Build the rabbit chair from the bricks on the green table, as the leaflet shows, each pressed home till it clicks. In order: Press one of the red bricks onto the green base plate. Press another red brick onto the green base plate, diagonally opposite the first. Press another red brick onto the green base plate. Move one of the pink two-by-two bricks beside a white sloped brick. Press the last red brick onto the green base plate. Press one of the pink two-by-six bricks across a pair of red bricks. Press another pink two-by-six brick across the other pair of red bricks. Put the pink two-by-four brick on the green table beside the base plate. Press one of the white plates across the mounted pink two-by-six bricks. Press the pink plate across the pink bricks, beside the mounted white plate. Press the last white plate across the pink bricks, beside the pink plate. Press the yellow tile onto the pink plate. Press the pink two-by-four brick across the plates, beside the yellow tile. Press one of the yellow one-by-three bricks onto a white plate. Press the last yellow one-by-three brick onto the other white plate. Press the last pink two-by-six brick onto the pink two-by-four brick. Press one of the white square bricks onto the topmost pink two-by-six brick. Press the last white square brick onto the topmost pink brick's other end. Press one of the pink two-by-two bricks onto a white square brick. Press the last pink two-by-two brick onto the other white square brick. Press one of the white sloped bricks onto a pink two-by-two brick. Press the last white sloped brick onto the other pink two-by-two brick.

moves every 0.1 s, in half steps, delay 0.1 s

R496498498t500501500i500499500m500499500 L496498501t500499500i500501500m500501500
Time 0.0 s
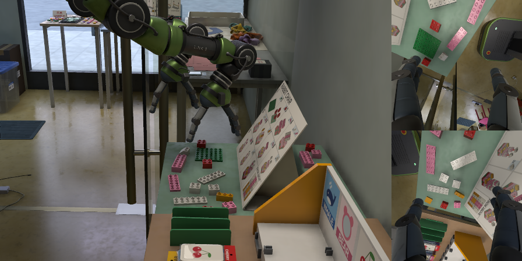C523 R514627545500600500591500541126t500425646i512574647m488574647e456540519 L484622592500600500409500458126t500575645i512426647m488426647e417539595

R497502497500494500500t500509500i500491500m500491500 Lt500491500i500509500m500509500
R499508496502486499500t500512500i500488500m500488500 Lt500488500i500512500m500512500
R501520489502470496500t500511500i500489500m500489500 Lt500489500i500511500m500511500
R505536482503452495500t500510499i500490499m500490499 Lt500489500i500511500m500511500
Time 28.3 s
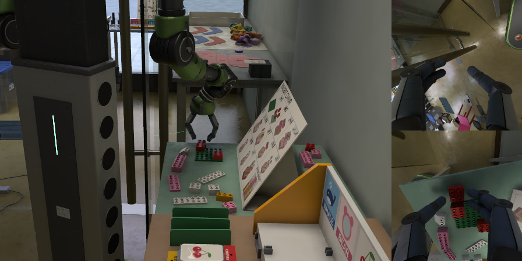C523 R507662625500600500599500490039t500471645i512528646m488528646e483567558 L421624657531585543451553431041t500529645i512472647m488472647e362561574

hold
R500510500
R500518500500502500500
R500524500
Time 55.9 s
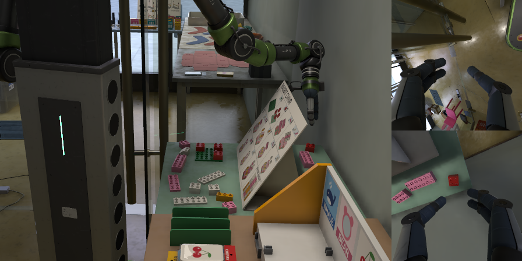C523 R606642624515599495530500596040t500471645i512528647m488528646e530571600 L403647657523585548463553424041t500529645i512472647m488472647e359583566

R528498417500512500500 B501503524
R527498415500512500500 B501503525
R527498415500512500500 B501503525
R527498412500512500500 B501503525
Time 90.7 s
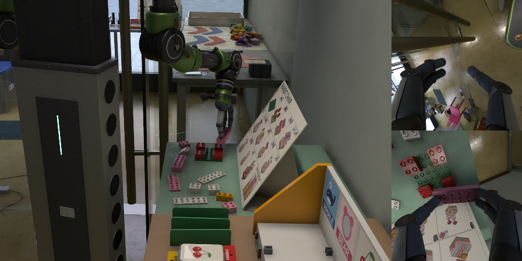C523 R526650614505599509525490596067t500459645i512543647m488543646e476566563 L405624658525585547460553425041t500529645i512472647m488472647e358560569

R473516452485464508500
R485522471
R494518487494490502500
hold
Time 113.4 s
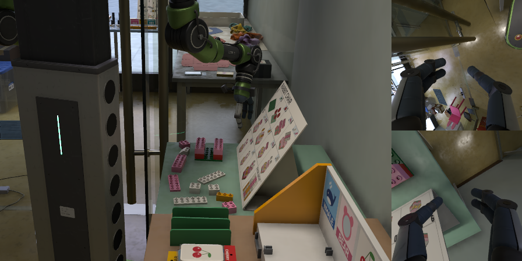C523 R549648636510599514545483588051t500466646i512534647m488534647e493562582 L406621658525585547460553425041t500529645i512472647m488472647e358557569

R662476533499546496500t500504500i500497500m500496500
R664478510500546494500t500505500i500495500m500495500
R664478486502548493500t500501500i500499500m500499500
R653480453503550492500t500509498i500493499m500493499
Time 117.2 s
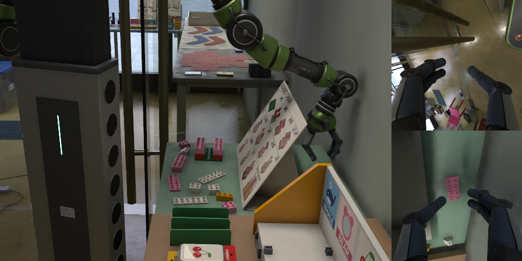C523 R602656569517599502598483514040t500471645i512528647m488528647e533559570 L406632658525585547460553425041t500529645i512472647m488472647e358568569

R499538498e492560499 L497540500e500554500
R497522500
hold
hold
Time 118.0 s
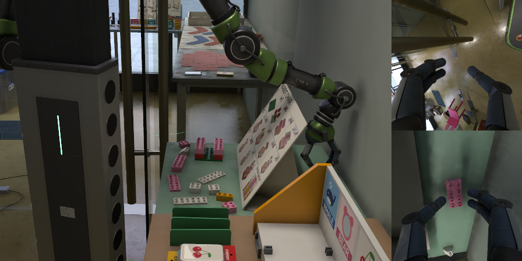C523 R602663569517599502598483514040t500471645i512528647m488528647e533566570 L406639658525585547460553425041t500529645i512472647m488472647e358575569

R499526498
R499520498
hold
R497504500
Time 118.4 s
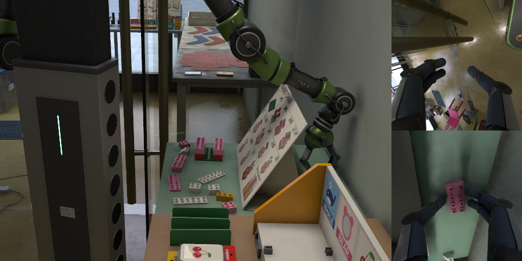C523 R603667569517599502598483514040t500471645i512528647m488528647e537563570 L406639658525585547460553425041t500529645i512472647m488472647e358575569

hold
R497500500
Rt500505500i500494500m500494500
hold
hold
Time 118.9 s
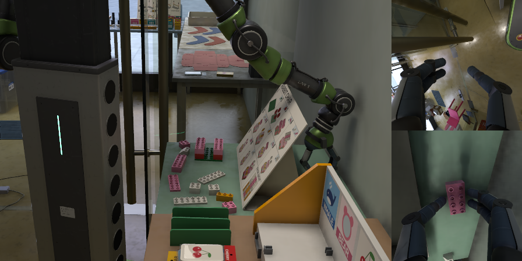C523 R602667569517599502598483514036t500473645i512526647m488526647e537563570 L406639658525585547460553425041t500529645i512472647m488472647e358575569

Rt500505500i500494500m500494500
Rt500500501i500494500m500494500
Rt500501500i500498500m500499500
Rt500514495i500490496m500490496
Rt500527488i500480492m500481492
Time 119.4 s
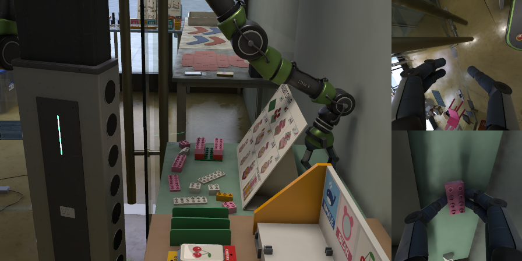C523 R602667569517599502598483514028t500476646i512521647m488521647e537563570 L406639658525585547460553425041t500529645i512472647m488472647e358575569

Rt500535481i500473488m500473488
Rt500533482
Rt500533483i500473488m500473488
Ri500472488
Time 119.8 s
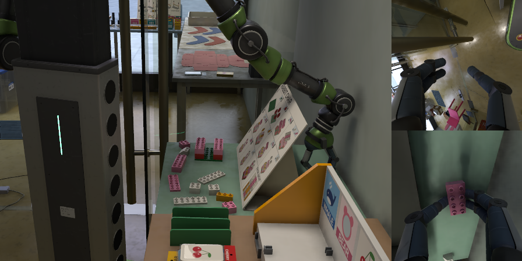C523 R602667569517599502598483514025t500479644i512521647m488521646e537563570 L406639658525585547460553425041t500529645i512472647m488472647e358575569

Rt500532484
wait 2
R498484501
R497468505
R496454520500502497500
R496444541498504494500
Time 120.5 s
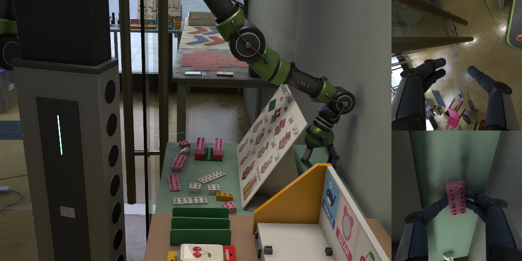C523 R603664570517598502598483514025t500479644i512521647m488521646e533566570 L406639658525585547460553425041t500529645i512472647m488472647e358575569

R494438578495508491500
R494434614494512490500
R491442644492516491500
R485454662492518494500
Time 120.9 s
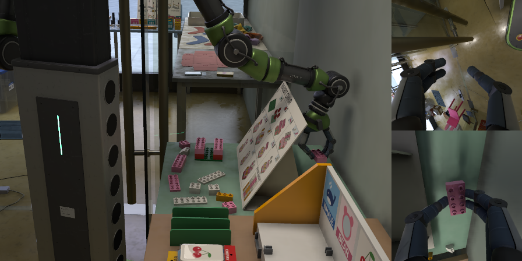C523 R602654585522598498597478509025t500479644i512521647m488521646e525570576 L406639658525585547460553425041t500529645i512472647m488472647e358575569

R476472670491518502500
R468486672492516509500 L499500498
R450498667496516514500
R432502659498514515500
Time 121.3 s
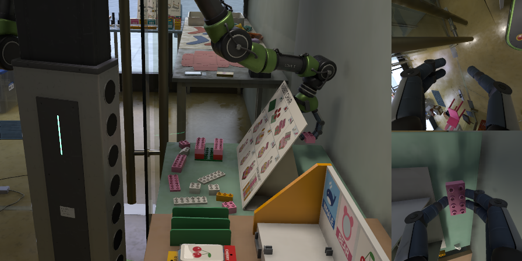C523 R598651612519598491598481501025t500479644i512521647m488521646e528567588 L406639658525585547460553425041t500529645i512472647m488472647e358575569

R404502643503514513500
R383500624507512508500
R360496602513508497500
R345492581517506483500
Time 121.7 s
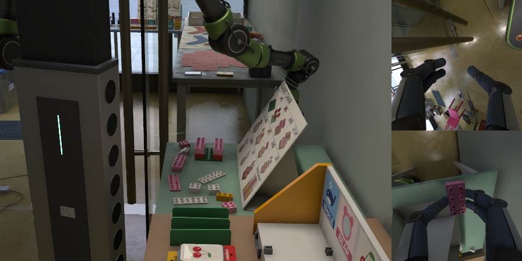C523 R584652632513599491599486494025t500479644i512521647m488521646e525567594 L406639658525585547460553425041t500529645i512472647m488472647e358575569

R332490563523502466500
R327486549526500451500
R328486534528498438500
R337484526527496431500
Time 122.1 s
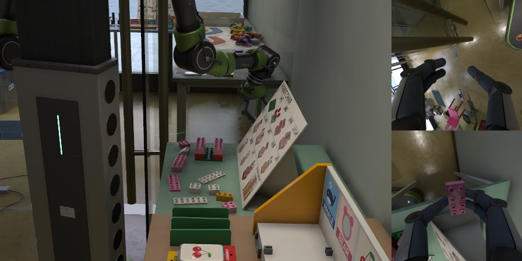C523 R559651644532595501594469490025t500479644i512521647m488521646e499579585 L406639658525585547460553425041t500529645i512472647m488472647e358575569

R360486517526496432500
R386486513522496440500
R422490508517496456500
R449494505512496468500
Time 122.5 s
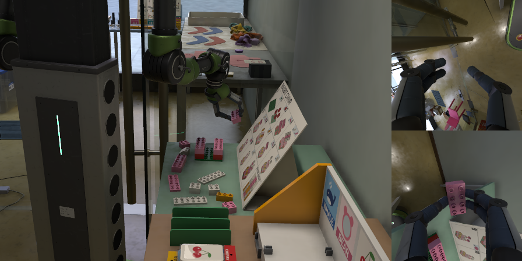C523 R537648647563577513578439486025t500479644i512521647m488521646e478582563 L405639658525585547460553425041t500529645i512472647m488472647e358575569

R473498503
hold
hold
hold
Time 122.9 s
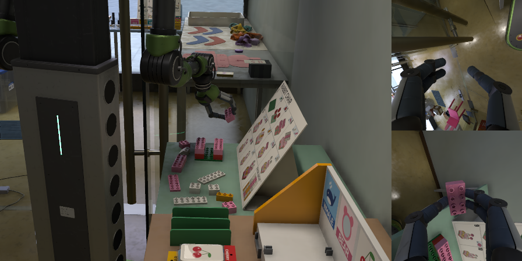C523 R533647648570569517571431484025t500479644i512521647m488521646e476581556 L406639658525585547460553425041t500529645i512472647m488472647e358575569

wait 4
R502500499
hold
hold
hold
R499498498t500531485i500472487m500472488
R499490498e500490500 L499490498e500490500
R499474498e499474498 L499474498e500474500
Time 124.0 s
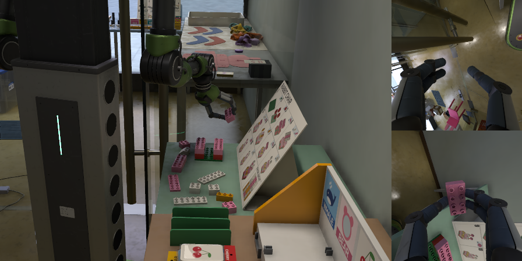C523 R533648648570569517571431485025t500479644i512521647m488521646e476581556 L406639658525585547460553425041t500529645i512472647m488472647e358575569

R499454498e499458498 L499452498e500458500
R499438498e499448498 L500438500e500448500
R499434498e499444498 L500434500e500444500
R502436499e499442498 L499438498e500444500
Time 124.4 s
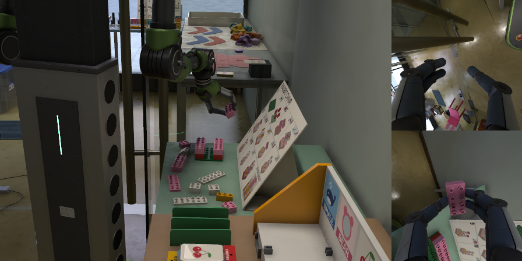C523 R532642648570569517571431485025t500479644i512521646m488521646e476576556 L405633658525585547460553425041t500529645i512472647m488472647e358570569

R502440499e500444500 L499442498e500444500
R502450499e500444500 L500450497e500444500
R499466498e501454502 L500466497e500454500
hold
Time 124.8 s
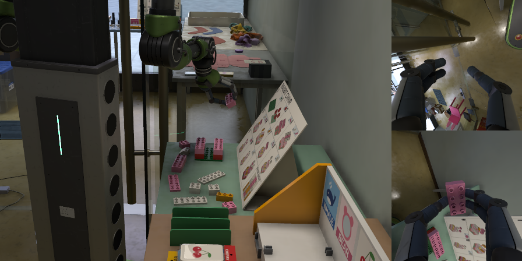C523 R533632648570569517571432485025t500479644i512521646m488521646e476567556 L405623658525585547460553425041t500529645i512472647m488472647e358561569

R499494498
L500498500
hold
hold
hold
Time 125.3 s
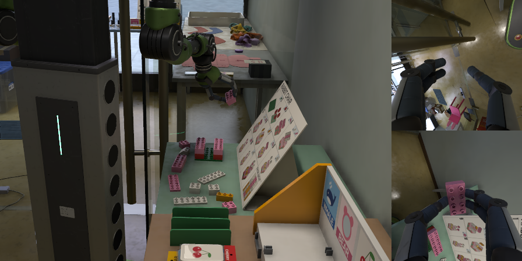C523 R533630648570569517571431485025t500479644i512521646m488521646e476563556 L405621658525585547460553425041t500529645i512472647m488472647e358557569

B500501499
B499504492
B498510480
B496517466
B495523453
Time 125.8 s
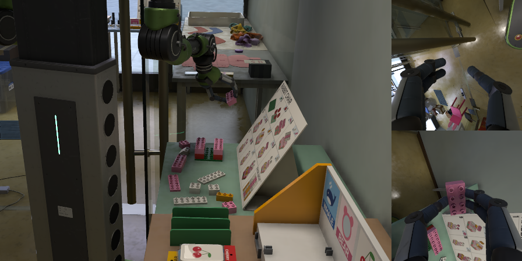C523 R534630644571569514571432482025t500479644i512521646m488521646e472563554 L407621658527585546457553427041t500529645i512472647m488472647e355557572

B494528442
B493533433
B492537427
B492539422
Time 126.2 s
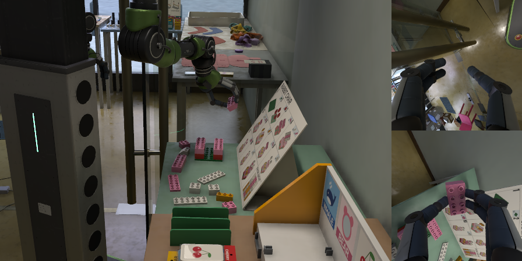C523 R532630625572569502567432470025t500478644i512521646m488521646e456563546 L410621661534585541446553435041t500529645i512472647m488472647e344557586

B493540419
B493540418
B493539421
B493536426
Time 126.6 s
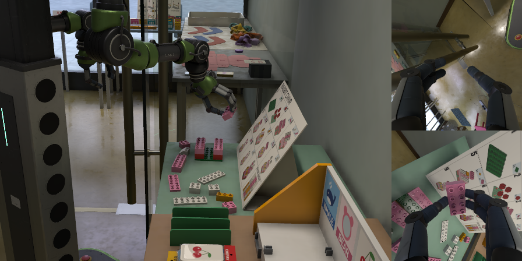C523 R527630604571569488559432458025t500479644i512521646m488521646e440563542 L415621663542585533434553447041t500529645i512472647m488472647e336557600

B494533433
B494529441
B495524451
B496517463
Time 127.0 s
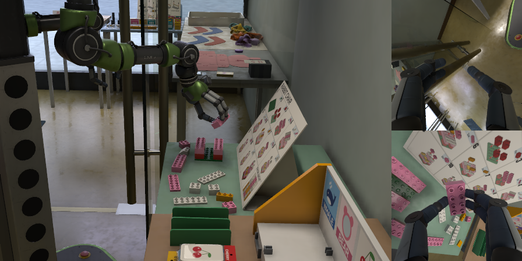C523 R518630583567569473549431446025t500479644i512521646m488521646e418563541 L420621665548585524424553462041t500529645i512472647m488472647e330557621

B497511477
B499505490
hold
hold
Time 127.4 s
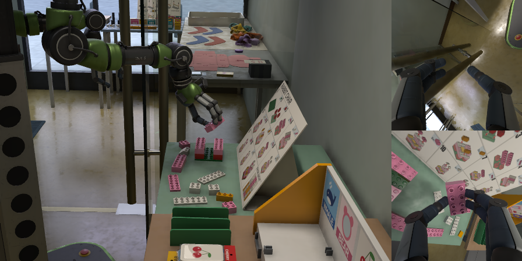C523 R514630577565569469546431443025t500479644i512521646m488521646e413563542 L422621665549585521422553467041t500529645i512472647m488472647e330557625

hold
hold
hold
R497500500501498507500
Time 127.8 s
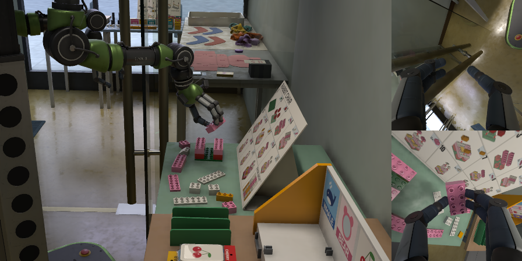C523 R515630577565569469546432443025t500479644i512521646m488521646e414563542 L423621665549585521422553467041t500529645i512472647m488472647e330557625

R497506500505496517500
R497514500509492535500
R498522501515488551500
R498528501519484564500
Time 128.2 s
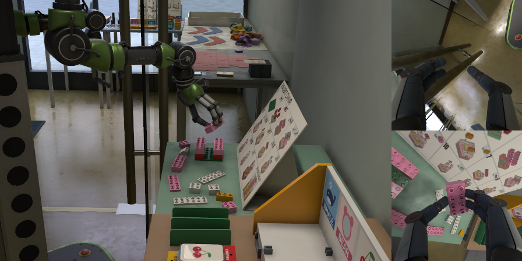C523 R515631577560575471552436443025t500478644i512521646m488521646e415563543 L422621665549585521422553467041t500529645i512472647m488472647e330557625

R497534503521480569500t500530486i500471486m500472487
R495542504521474572500
R491552505522468571500
R488564505519460561500
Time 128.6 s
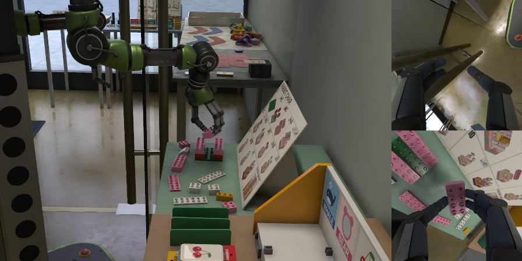C523 R513638578528595487578470446025t500478644i512520646m488520646e433564551 L422621665549585521422553467041t500529645i512472647m488472647e330557625

R484574506516454545500
R478584509507448520500
R474588510500448497500
R474584510496454480500
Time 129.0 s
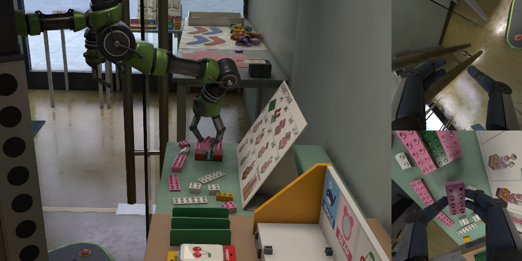C523 R511651580506600498594494467025t500478644i512520646m488520646e446562554 L423621665549585521422553467041t500529645i512472647m488472647e330557625

R477576507492464473500
R486562505493478477500
R491546502495488486500
R496528501
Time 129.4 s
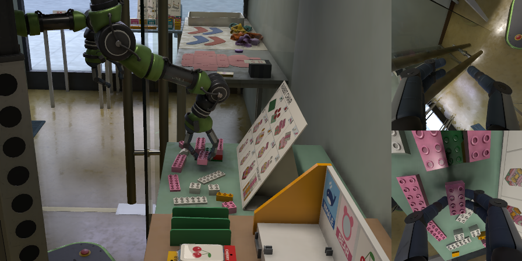C523 R508663581519598497597481486025t500478644i512520646m488520646e444562555 L422621665549585521422553467041t500529645i512472647m488472647e330557625

hold
hold
R499500498
hold
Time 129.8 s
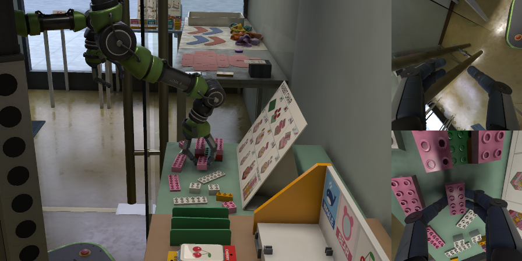C523 R508665581520598497597479487025t500478644i512520646m488520646e444562555 L423621665549585521422553467041t500529645i512472647m488472647e330557625

hold
R500504500
R500510500
R502514499
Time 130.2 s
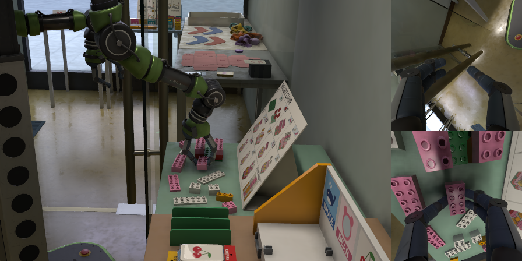C523 R508666581521598497597479487025t500478644i512520646m488520646e444562555 L422621665549585521422553467041t500529645i512472647m488472647e330557625

R500512500
R499508498
hold
hold
